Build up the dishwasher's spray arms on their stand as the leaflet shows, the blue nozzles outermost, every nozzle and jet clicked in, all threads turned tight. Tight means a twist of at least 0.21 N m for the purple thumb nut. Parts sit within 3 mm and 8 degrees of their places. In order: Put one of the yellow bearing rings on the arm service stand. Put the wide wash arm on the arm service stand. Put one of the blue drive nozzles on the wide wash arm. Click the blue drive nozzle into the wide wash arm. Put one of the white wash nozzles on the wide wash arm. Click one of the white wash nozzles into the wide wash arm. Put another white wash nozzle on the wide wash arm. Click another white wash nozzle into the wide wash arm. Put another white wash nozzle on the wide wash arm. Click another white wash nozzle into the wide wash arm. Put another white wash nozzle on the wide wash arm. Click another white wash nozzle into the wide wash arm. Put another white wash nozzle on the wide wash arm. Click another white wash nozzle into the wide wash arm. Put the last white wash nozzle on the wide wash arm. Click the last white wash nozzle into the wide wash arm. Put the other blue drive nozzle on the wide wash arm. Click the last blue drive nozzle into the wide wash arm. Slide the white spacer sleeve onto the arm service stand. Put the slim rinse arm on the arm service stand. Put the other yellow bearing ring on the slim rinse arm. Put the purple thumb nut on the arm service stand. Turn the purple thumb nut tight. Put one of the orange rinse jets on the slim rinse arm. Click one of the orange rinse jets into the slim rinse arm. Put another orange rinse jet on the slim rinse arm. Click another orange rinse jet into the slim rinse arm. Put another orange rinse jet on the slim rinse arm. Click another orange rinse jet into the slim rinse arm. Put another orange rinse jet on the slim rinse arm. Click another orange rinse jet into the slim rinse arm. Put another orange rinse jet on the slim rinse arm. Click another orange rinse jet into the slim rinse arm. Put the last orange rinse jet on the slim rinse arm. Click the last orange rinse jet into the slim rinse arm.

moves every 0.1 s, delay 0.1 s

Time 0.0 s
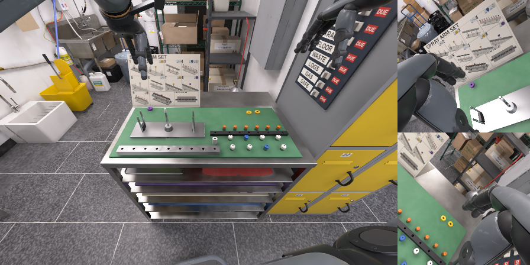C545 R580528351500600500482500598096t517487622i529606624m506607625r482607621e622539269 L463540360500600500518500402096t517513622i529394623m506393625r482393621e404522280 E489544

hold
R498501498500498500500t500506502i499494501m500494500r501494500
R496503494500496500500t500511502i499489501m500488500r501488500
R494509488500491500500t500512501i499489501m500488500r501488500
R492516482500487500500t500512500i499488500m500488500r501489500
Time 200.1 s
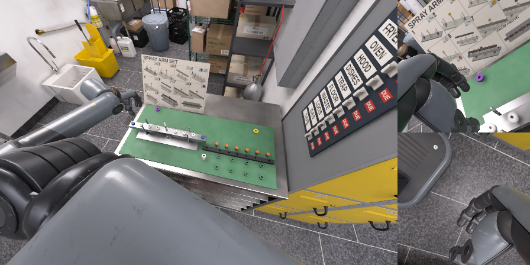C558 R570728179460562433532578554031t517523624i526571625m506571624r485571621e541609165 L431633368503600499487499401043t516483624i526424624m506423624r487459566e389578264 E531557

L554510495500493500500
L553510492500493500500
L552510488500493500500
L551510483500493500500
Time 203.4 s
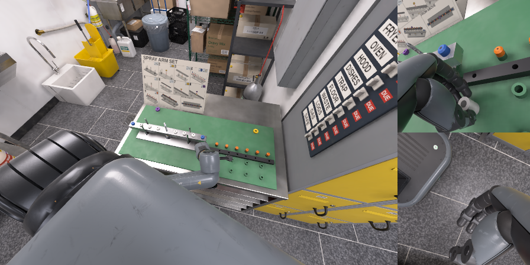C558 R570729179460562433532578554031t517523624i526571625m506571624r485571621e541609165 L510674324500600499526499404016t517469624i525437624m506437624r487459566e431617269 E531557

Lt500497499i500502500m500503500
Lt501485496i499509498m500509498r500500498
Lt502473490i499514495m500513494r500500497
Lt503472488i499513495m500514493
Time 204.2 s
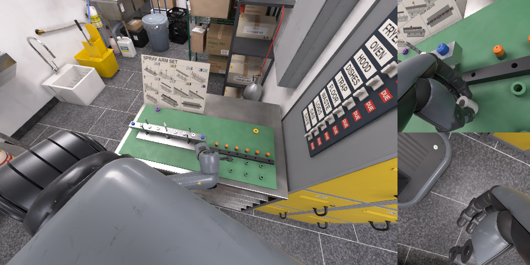C558 R570729179460562433532578554031t517523624i526571625m506571624r485571621e541609165 L510674323500600499526499404012t516467623i525439624m506438624r487459561e431617269 E531557

L500493500t502485495i499507498m500508497
L500483501t502487496i500506498m500507497r500499497
L499470502t501489496e497498503
L497460503t501489497i500505498r500499498e496498506
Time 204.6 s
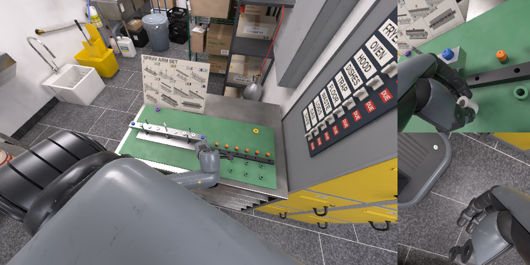C558 R570729179460562433532578554031t517523624i526571625m506571624r485571621e541609165 L510667324501600499526499404013t517467623i525439624m506438625r487459558e430616269 E531557

L493455510500502500500t501489497r500499499
L487457519500505500500t502486496i500506498m500508497r500499499
L480466530500507501500t502484495i499507498m500509497
L474476537500508501500
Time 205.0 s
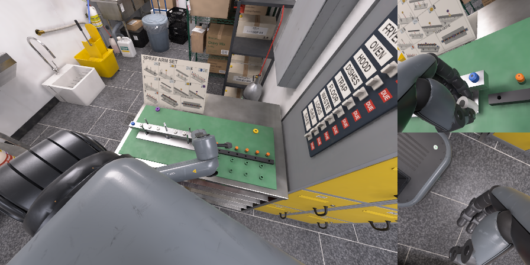C558 R570729179460562433532578554031t517523624i526571625m506571624r485571621e541609166 L504649332500600499520499402013t517468623i525439624m506438625r486457557e425614274 E531557

L470483540500510500500t502484495m500509496e472481514
L467487539500511500500t502485495e468478512
L463488535500511500500e466475505
L459487529500511500500t501486496i500506498m500508497e464472498
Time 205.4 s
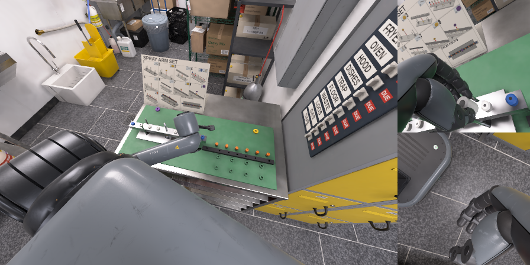C558 R570729179460562433532578553031t517523624i526571625m506571624r485571621e541609165 L490643348500600499504499400013t517468623i525439624m506438624r486457557e413605278 E531557

L455486522501512500500
L453486515501513500500
L453487508500512500500
L457488504500511500500
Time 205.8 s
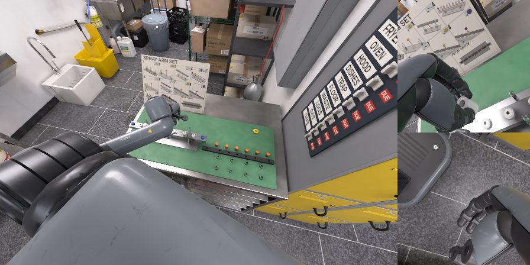C558 R570729179460562433532578554031t517523624i526571625m506571624r485571621e541609165 L470637356500600499486499401013t516468623i525439624m506438625r486457557e397590272 E531557

L468491502501508500500t502487496i500505499m500507497
L478494502501505500500
L489497501t502488497
hold
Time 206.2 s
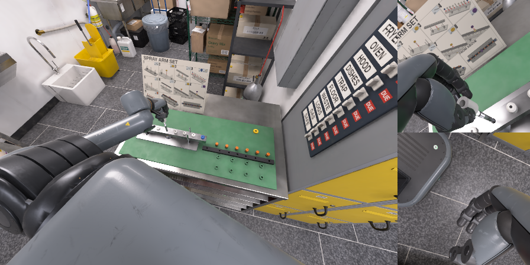C558 R570729179460562433532578554031t517523624i526571625m506571624r485571621e541609166 L459634356501600500477500403013t517468623i525439624m506438625r486457557e392582266 E531557

Lt501489497
Lt501490497i500504498m500506497
Lt501491498i500504499
L500502500m500505498
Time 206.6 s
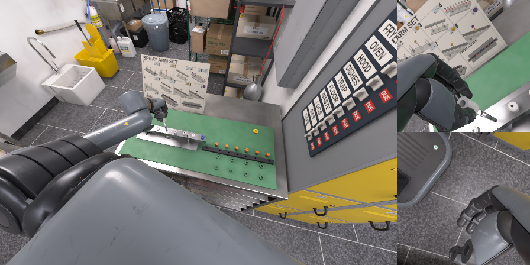C558 R570729179460562433532578554031t517523624i526571625m506571624r485571621e541609165 L459634356500600500478500403013t517468623i525439624m506438624r486457557e392582266 E531557

L501505499t501489497m500506498
L501506499
L501506499t500490497
L500506499t500492498m500505498
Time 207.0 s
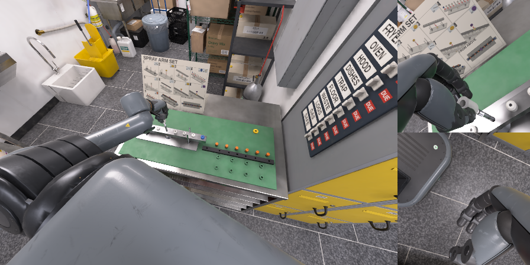C558 R570729179460562433532578554031t517523624i526571625m506571624r485571621e541609165 L460636356500600500478500403013t517468624i525439625m506438625r486457557e392583266 E531557

L500506499i500503499
L501506499t501493498
L501505500t501493498
L500505501
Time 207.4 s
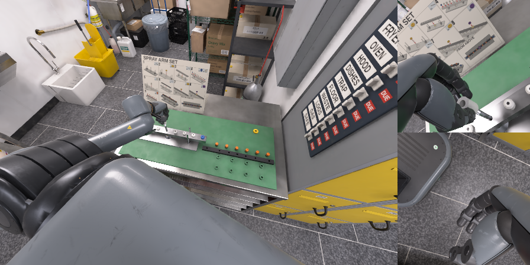C558 R570729179460562433532578554031t517523624i526571625m506571624r485571621e541609166 L460639356500600500478500403014t516468624i525439625m506438625r486457557e393585266 E531557

L499505503
L499505502t501491498
L499505501500501500500i500504499
L500505500
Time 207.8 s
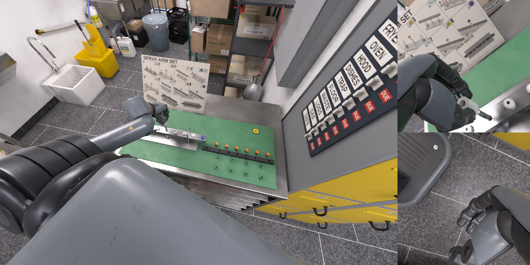C558 R570729179460562433532578554031t517523624i526571625m506571624r485571621e541609165 L460641357500600500477500403014t517468624i525439624m506438625r486457557e393585266 E531557

L500505499
L500503499i500503499
Lt500492498
Lt500493498
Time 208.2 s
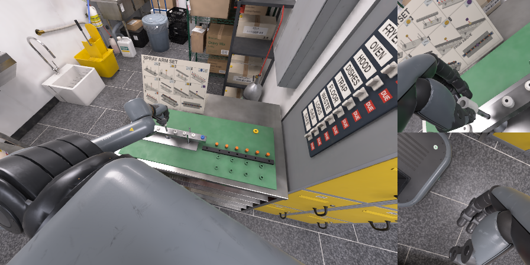C558 R570729179460562433532578554031t517523624i526571625m506571624r485571621e541609166 L459643356500600500477500403014t517468624i525439624m506438625r486457557e393586265 E531557

hold
L500501500
L500507500t501492498
L501514501
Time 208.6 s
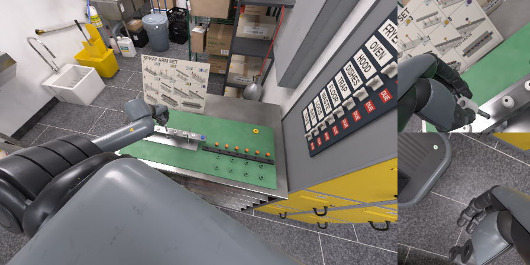C558 R570729179460562433532578554031t517523624i526571625m506571624r485571621e541609166 L459644356500600500477500403014t516469624i525439624m506438625r486457557e394586265 E531557

L501519501e503506500
L500523500e504507499
L500523500t501491497e505509498
L500520500e506509498
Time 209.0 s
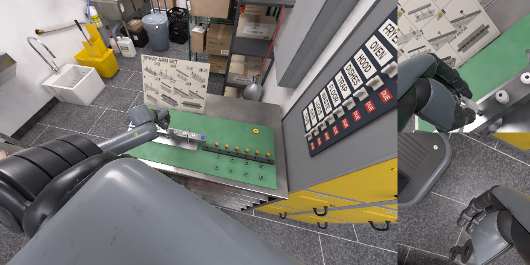C558 R570728179460562433532578554031t517523624i526571625m506571624r485571621e541609165 L460653357500600500477500403014t516468624i525439624m506438625r486457557e396589265 E531557

L500514500e504506498
L500508500t501489497i500504498m500506497
Lt501487496i500506498m500507497
L500501500t502486496m500508497
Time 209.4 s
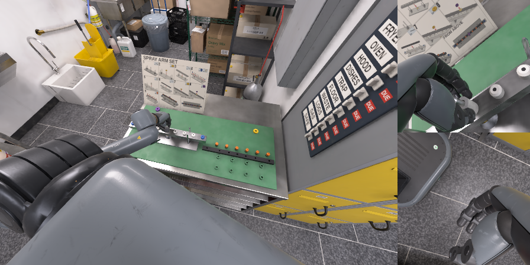C558 R570728179460562433532578554031t517523624i526571625m506571624r485571621e541609165 L460657357500600500477500403013t516468623i525439624m506438624r486457557e397591265 E531557

Lt502483495i500507498m500509496
hold
Lt501487496i500505498m500507497
Lt500496499i500502499m500502499
Lt500501500i500499500m500499500
Lt500502500i500499500m500499500
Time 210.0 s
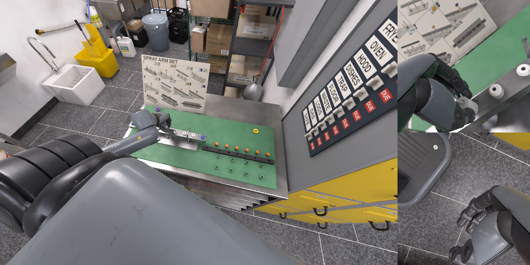C558 R570728179460562433532578554031t517523624i526571625m506571624r485571621e541609165 L460657357500600500477500403014t516469623i525439624m506437624r486457557e397591265 E531557

Lt500502500i500498500m500498500
Lt500502500i500497500m500498500
Lt500505500i501494500m500494500r500501502
Lt501507500i501493501m500493500r500501505
